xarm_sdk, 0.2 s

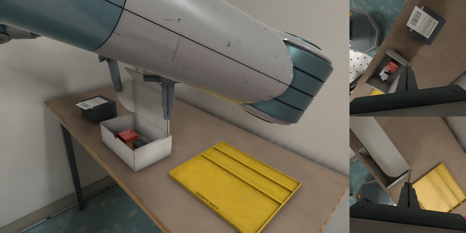R 589 -237 186, 13 5 -99, 41 -91 1, 2. L 690 36 185, 7 -13 -99, 90 43 1, 2. Base. Camera 33 -536 502, 80 40 -46, 46 -89 4
right.set_servo_cartesian([588.9, -237.4, 185.8, 179.6, -8.2, 24.4])
right.set_gripper_position(12)
left.set_servo_cartesian([690.2, 35.8, 184.5, 179.7, 8.1, 115.2])
left.set_gripper_position(12)
base.move(0.0, 0.0, 0.0)

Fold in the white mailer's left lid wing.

right.set_servo_cartesian([584.9, -223.9, 185.0, 179.7, -8.2, 11.6])
right.set_gripper_position(0)
left.set_servo_cartesian([678.8, 29.0, 183.9, 179.9, 7.6, 127.7])
left.set_gripper_position(0)
base.move(0.0, 0.1, 0.0)
